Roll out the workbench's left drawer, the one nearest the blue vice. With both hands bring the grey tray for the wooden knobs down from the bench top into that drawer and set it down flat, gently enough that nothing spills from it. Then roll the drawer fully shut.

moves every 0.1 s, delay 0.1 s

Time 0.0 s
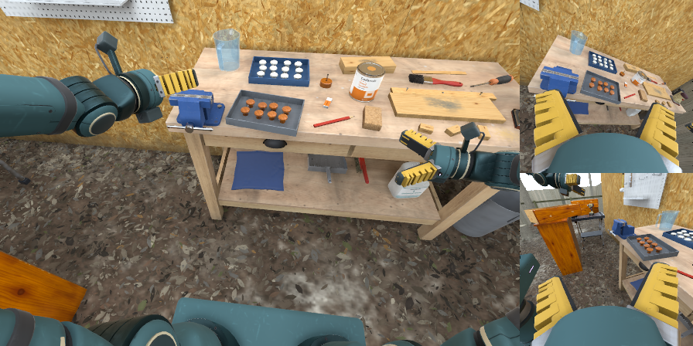C552 R581604346409518538537492593087e604535273 L454572370539531587590468471087e426512256

hold
R497504503499501502500
R493509508497503505500
R489516514494505508500
R485521519492506510500
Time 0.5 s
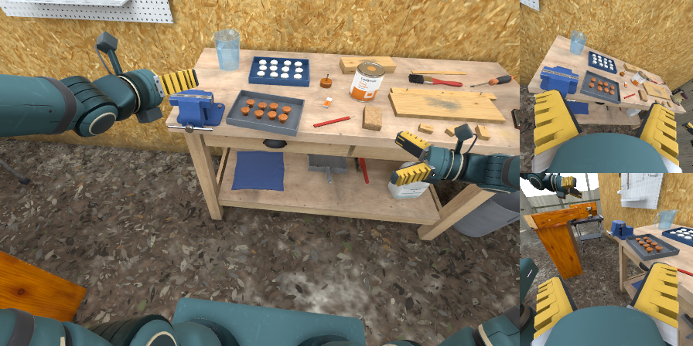C552 R579607349410514540540497592087e605537274 L454572370539531587590468471087e426512256

R482525522491507512500
R481527524490508513500
R482528524490509513500
R481527523490509513500
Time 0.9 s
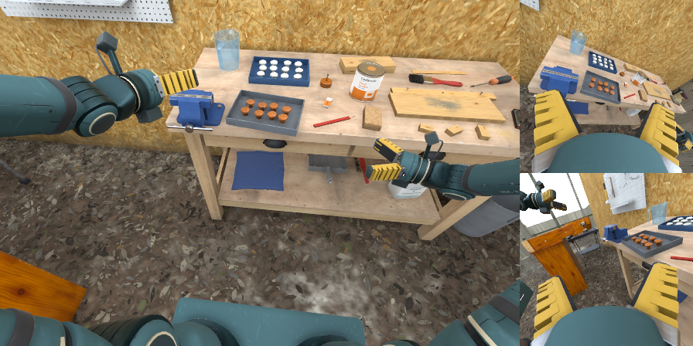C552 R572618358412504548548517586087e608546283 L454572370539531587590468471087e426512256

R480527523490509514500
R481526523490509513500
R481527523490509513500
R481527524490509513500
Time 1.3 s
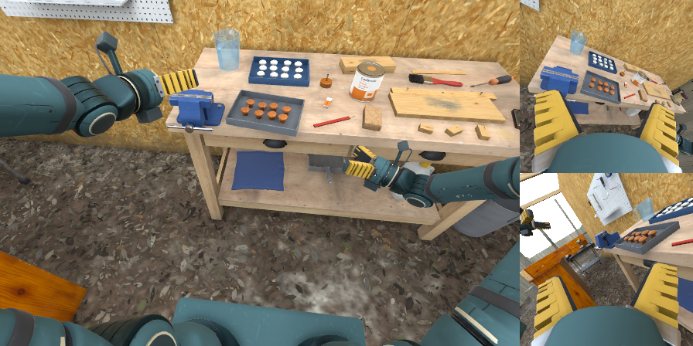C552 R563629368419495559553539576087e610559293 L454572370539531587590468471087e426512256

R481527524490509513500
R481527524490509514500
R481526523490509513500
R480527523490509513467
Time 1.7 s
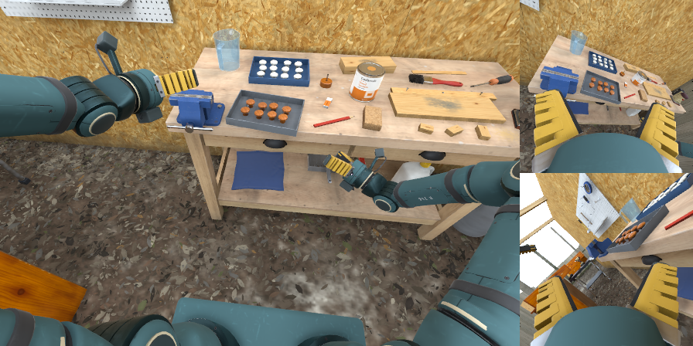C552 R555641379429489569551560562087e609573302 L454572370539531587590468471087e426512256

R481526523490508513500
R481527524490508514500
R482526523490509513500
R481526523490509513500
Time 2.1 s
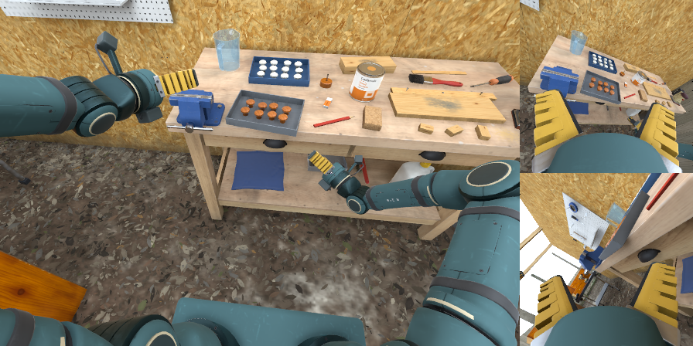C552 R547652389440487579543577546079e606589309 L454572370539531587590468471087e426512256

R480527523490509513500
R481527523490509513500
R481527523490509513500
R482526523490509513500
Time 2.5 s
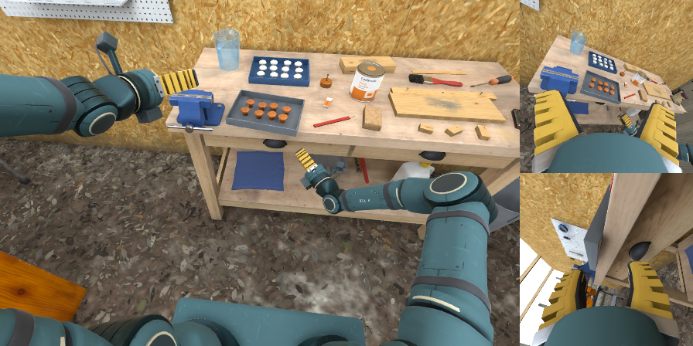C552 R538664399453488588531591529055e599604315 L454572370539531587590468471087e426512256

R482526524490509513500
R481525524490509513500
R481525524490509513500
R483522523491508512500
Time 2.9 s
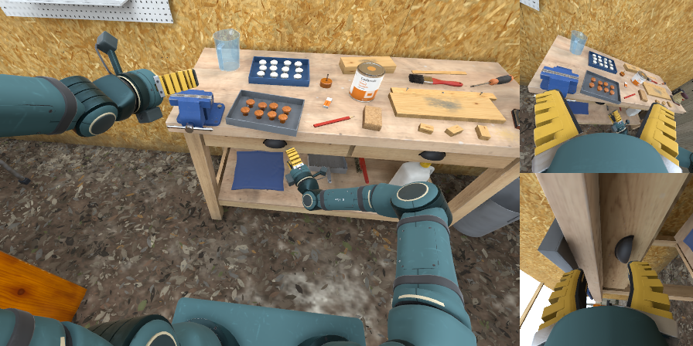C552 R530676409466494594515598512055e589617319 L454572370539531587590468471087e426512256

R485518520492507511500
R489512517494506508500
R494506511496504505500
hold
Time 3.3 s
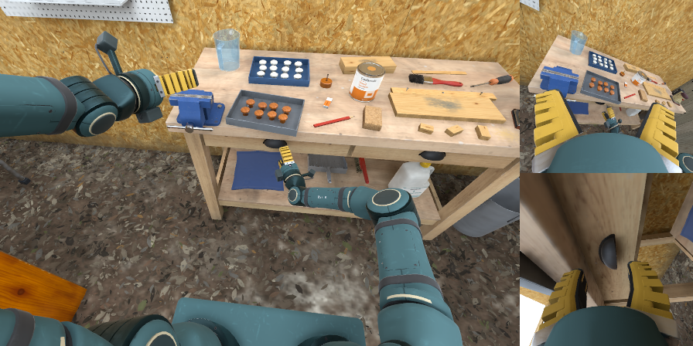C552 R524682417476499597501600501055e578627321 L454572370539531587590468471087e426512256

hold
R500499501
R496500508
R491500516
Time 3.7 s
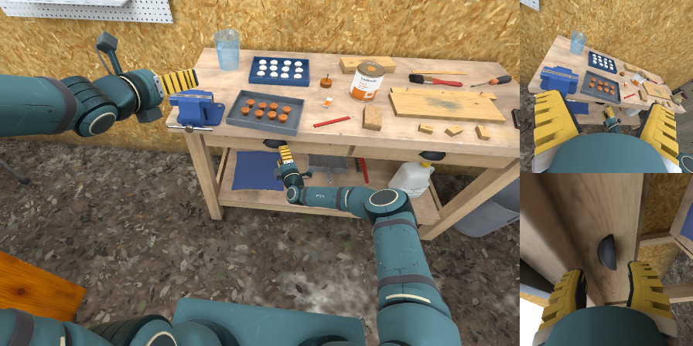C552 R524682418477500597500600500055e577627322 L454572370539531587590468471087e426512256

R489501520
R489500521
R490500519
R492500518
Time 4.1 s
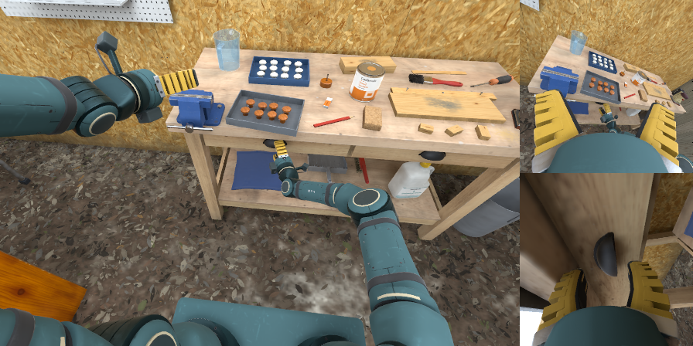C552 R519683427477500597500600500055e568630323 L454572370539531587590468471087e426512256

R493500516
R494500514
R497500508
hold
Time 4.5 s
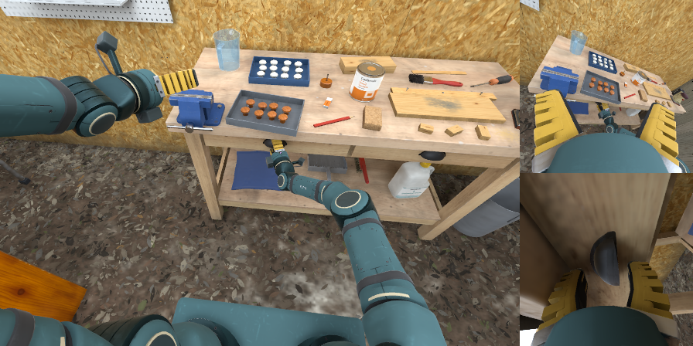C552 R517683433477500597500600500055e559633324 L454572370539531587590468471087e426512256

hold
R500500500500500500460
R500500500500500500460
R499500500500500500460
R500500500
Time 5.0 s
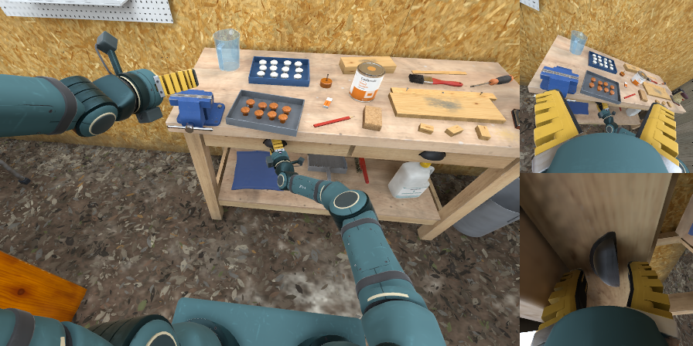C552 R516683433477500597500600500053e558633324 L454572370539531587590468471087e426512256

R500500500500500500460
R500500500500500500490
R500500499500500500490
R499500493500500500490
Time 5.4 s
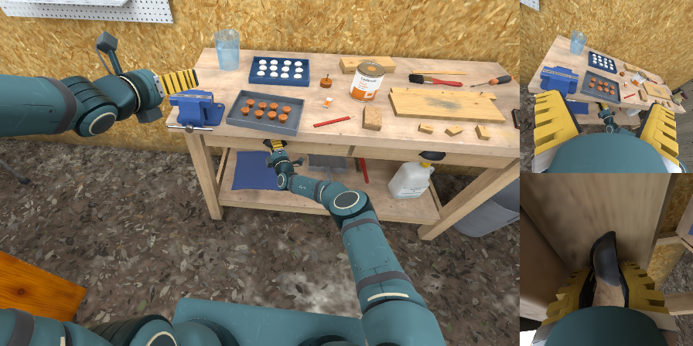C552 R516683433477500597500600500031e558633324 L454572370539531587590468471087e426512256

R498500484500500500490
R497500470500499500490e526488500
R495500458499499500490
R494500450499499500490
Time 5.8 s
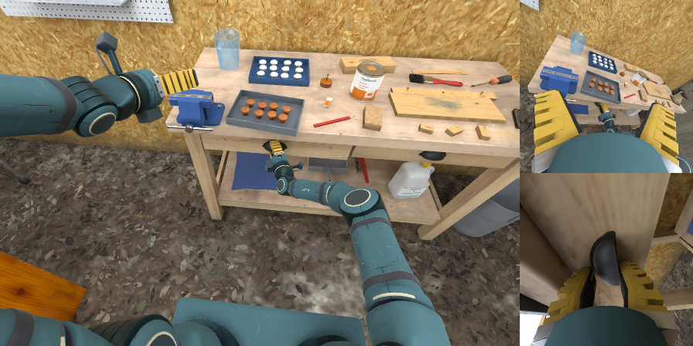C552 R516683425477500597500600500031e564631324 L454572370539531587590468471087e426512256

R494500446
R493500444
R493500443
R493500442
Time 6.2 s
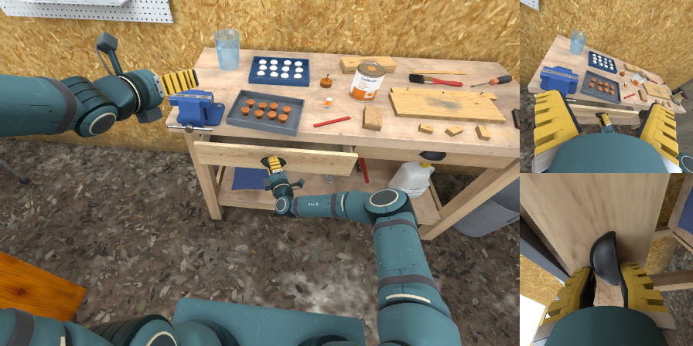C552 R513683402477500597500600500031e577628321 L454572370539531587590468471087e426512256

R493500444e517501492
R494500444e513503493
R494500444e511506492
R494500444e509509492
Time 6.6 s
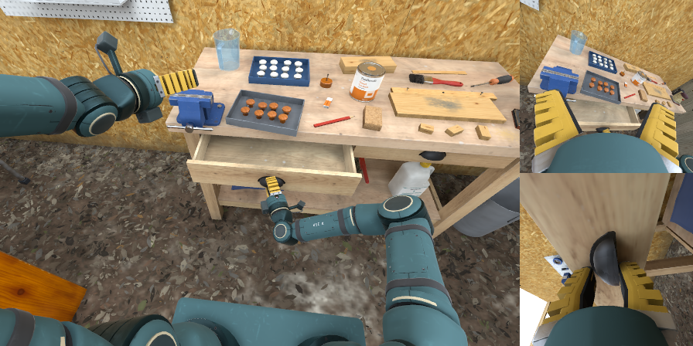C552 R511683379477500597500600500031e585628317 L454572370539531587590468471087e426512256

R493500443e507512491
R493500442e505514491
R493500443e502515491
R494500448e500516492
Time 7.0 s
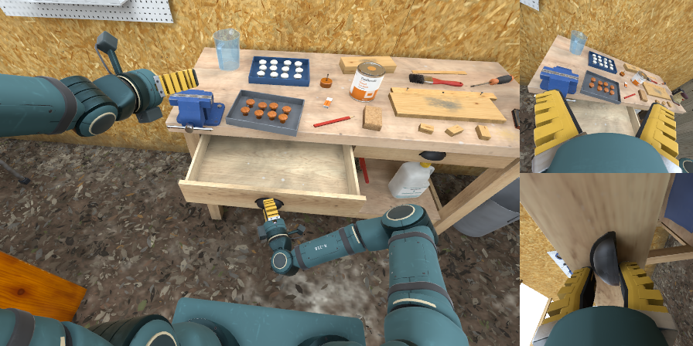C552 R508683356477500597501600500031e588633314 L454572370539531587590468471087e426512256

R495500455e499515493
R496500467e498511495
R497500477
R498500487
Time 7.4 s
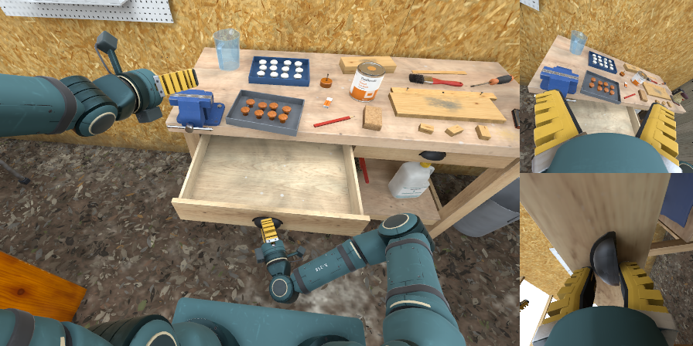C552 R506683339477500597501600500031e588639311 L454572370539531587590468471087e426513256

hold
hold
hold
R500500500500500500500
hold
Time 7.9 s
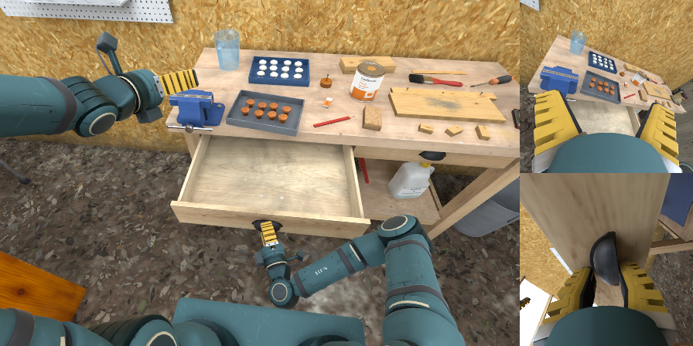C552 R506683338477500597501600500031e587640311 L454572370539531587590468471087e426512256

hold
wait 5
R500500500500500500527
hold
hold
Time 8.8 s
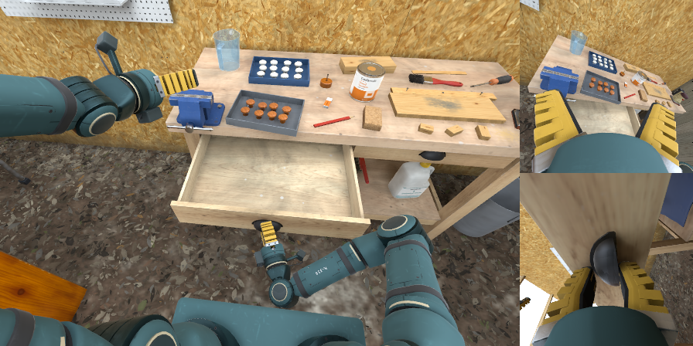C552 R506683338477500597501600500031e587640311 L454572370539531587590468471087e426512256

hold
hold
hold
R500500499500499500500 L500501501
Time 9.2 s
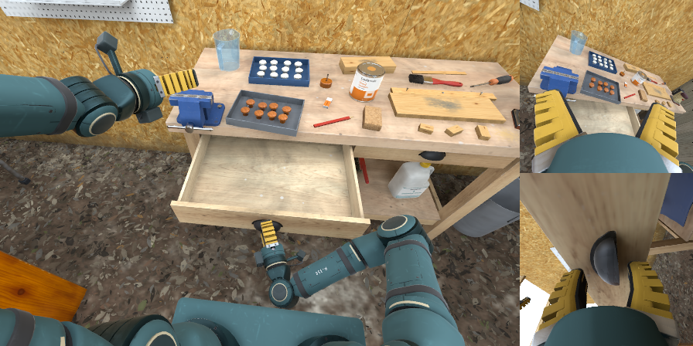C552 R506683338477500597501600500055e587640311 L454572370539531587590468471087e426512256

R501499493498496499500 L501507505498500501500
R503498487496492498500 L502514510495500502500
R507494484495487497500 L504520514493500504500
R510489483495484496500 L504524517492500505500
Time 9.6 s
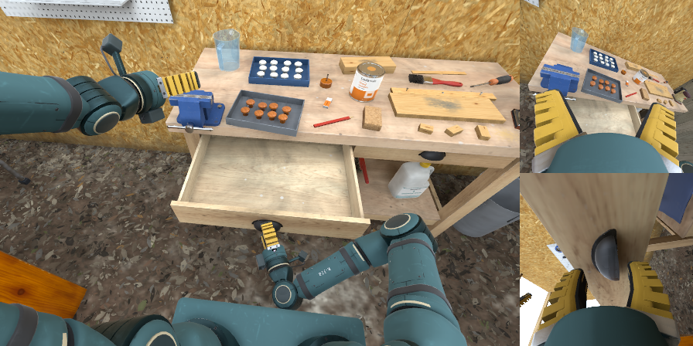C552 R506682335471503596502600498055e589637311 L455575372539535585591469472087e426513260

R513483484494484495500 L505528520491500505500
R516477488494483494500 L506532522490500506500
R518472494494482493500 L507533523489500506500
R519469500494483492500 L506532522490500506460
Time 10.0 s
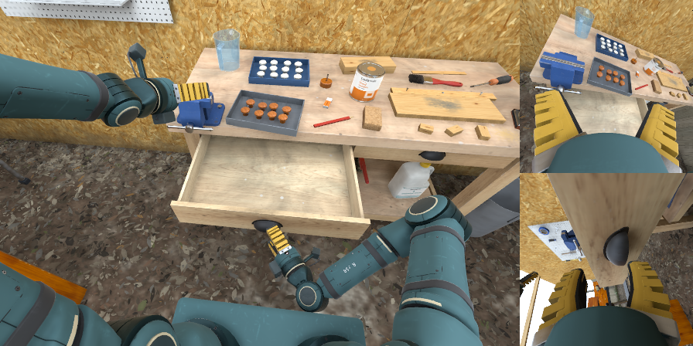C552 R512675328450513586511599491055e598618313 L457587381535549580593472476087e426515273

R519467505494484492500 L504531521491500506460
R518468510494486492500 L505530519492500506460
R517469516494488491500 L505528518493500505460e483523530
R516470521495489489500 L505527517493500505460e479526529
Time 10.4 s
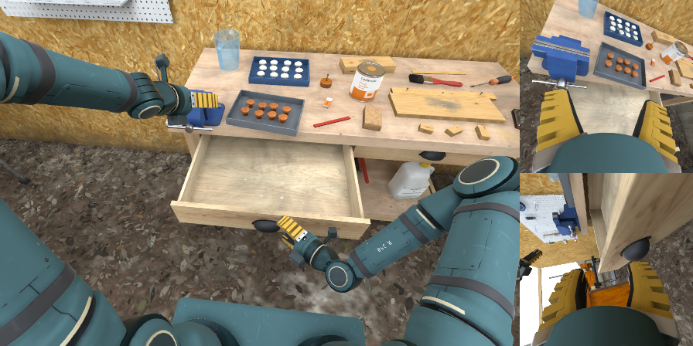C552 R520662330434527570524596486055e604584310 L459600390531562572595478479069e426521288

R515470527495490488500 L502527518494499506468e487524528
R515471535495491486500 L507529519494499507500e501521531
R515473542495492484500 L509531520494499508500e507521533
R512476547496494482500 L508533520494499508500e511521533
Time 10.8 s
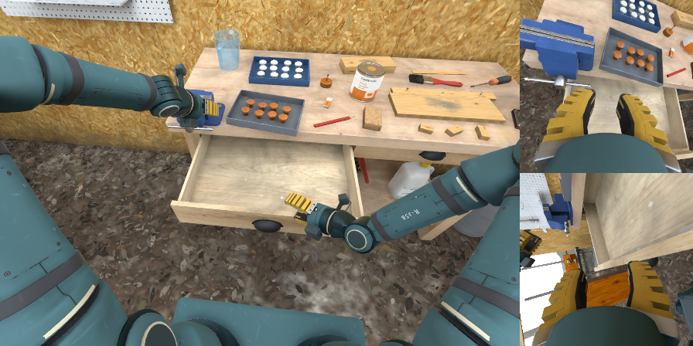C552 R527650341431544558543589484055e600554301 L462612398524571566597484481021e421531301

R510480549497497481500 L506532520494498508500e513521530
R509483551497499480500 L507528519495497508500e515521528
R508487551498500481462 L507523517497498507500
R506489551499500481500 L505517514498498506500
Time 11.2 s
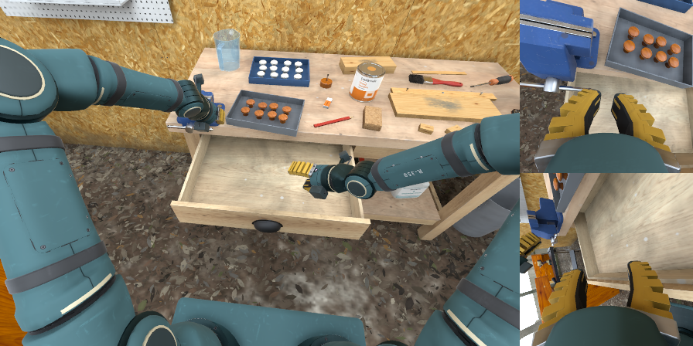C552 R531641362443565551567573482055e593543297 L465626406514579560599494485018e426541314

R505492551500501480500 L503511511499498504500
R505494550500502480500
R503494551501502480500
R503496549501503481500
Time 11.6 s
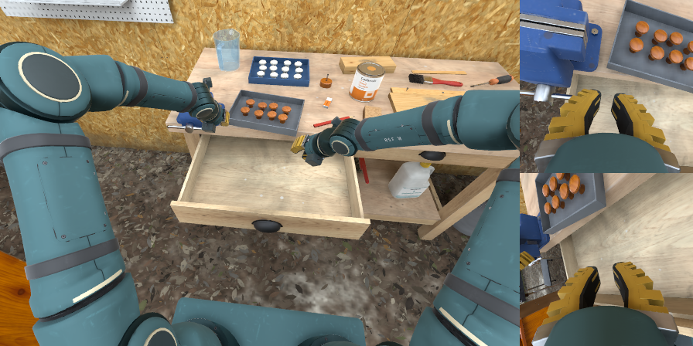C552 R534637384464578551584551481019e587546303 L467631411508581558599500487018e429545320

R502498549501503480500
R502499548502503480500
R502500546502503481500
R502501544502503481500 L500500500
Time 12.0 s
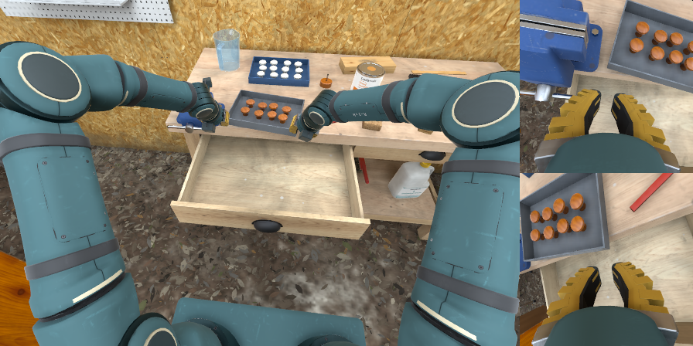C552 R535635405489584553594526478019e574552314 L467631410508581559599500487018e430545320

R502503540502503483500
R501505530502502486500
R501505520502502490500
R501503509
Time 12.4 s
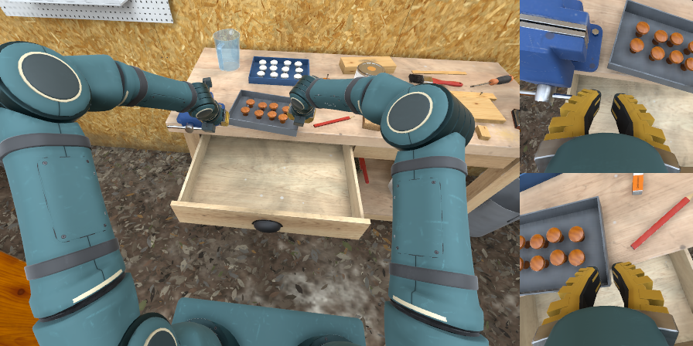C552 R536635421511583554596504474019e561562323 L467631410508581559599500487018e430545320

R500502503
hold
hold
hold
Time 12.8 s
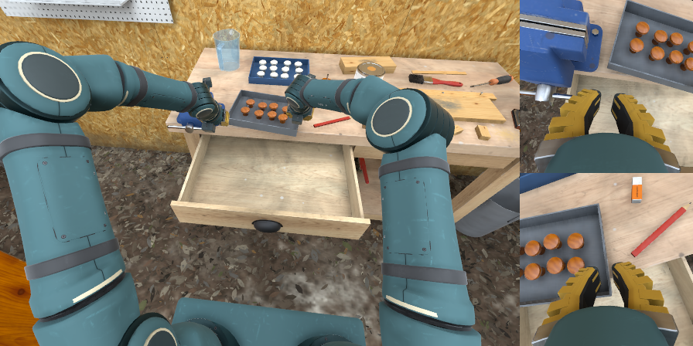C552 R536636424515582555596500473019e558564324 L466631411508581559599500487018e429545320

R500510503500499500500
R501520507
R502524510500499500500
R502521510
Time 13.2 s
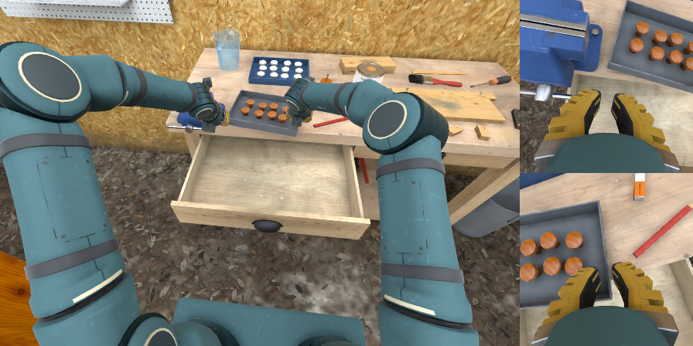C552 R536640425515582555597500474019e558567326 L467631411508581559599500487018e430545320

R502518508
R501515507
R501509504
R500504501
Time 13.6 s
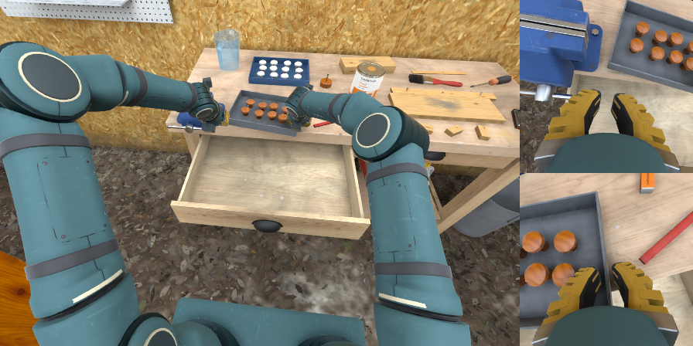C552 R537648429514582555597500474019e556575328 L467631411508581559599500487018e430545320

R500500500
R499500500500500500481
hold
R500500500
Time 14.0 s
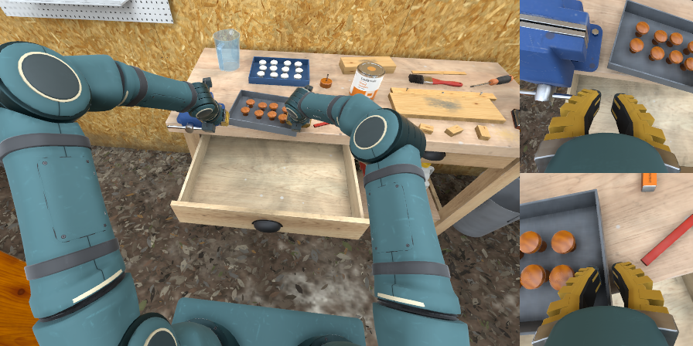C552 R537649429514582555597500474019e556576329 L467631411508581559599500487018e430545320

hold
hold
hold
L501501502
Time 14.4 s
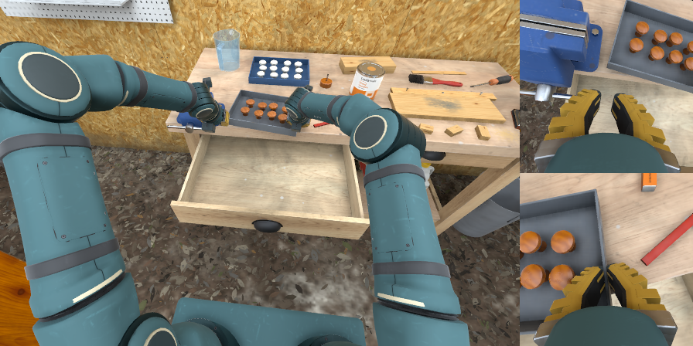C552 R537649429514582555597500474002e556576329 L467631411508581559599500487018e430545320

R503501497500498500500 L506503509
R506500494500496500500 L511506517
R509500490500494500500 L516509523
R511500488500493499500 L517510526
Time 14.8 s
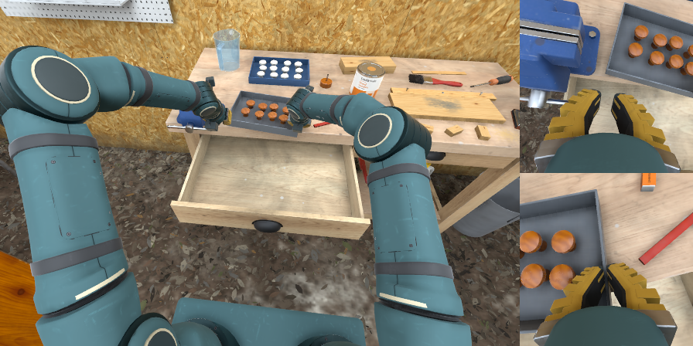C552 R538649428513582556597500477002e558574328 L469632414508581558599500487018e431548323

R510500489500493500500 L515509524
R507500492500494500500 L511506518500500500500
R504500496 L506503509
hold
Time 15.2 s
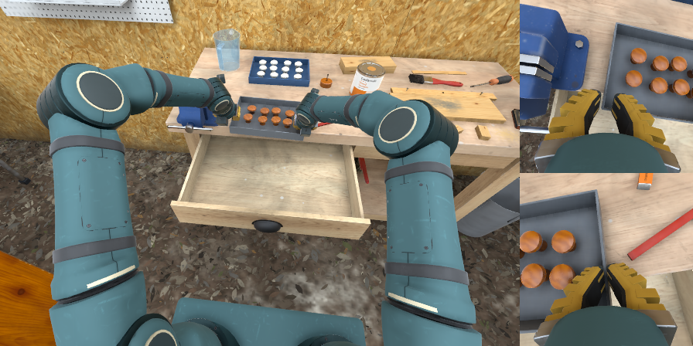C552 R542649423508582557599500486002e564569325 L475636424508581558599500487018e436557329

hold
hold
L501509506500501500500
L501518512
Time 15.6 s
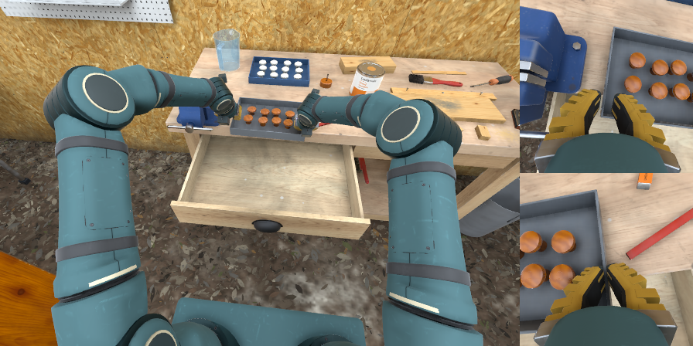C552 R542649423508582557599500487002e565569325 L476637425508581558599500487018e436558330

L501522513500501500500
R500500500 L502519511
L502517509
L501515507
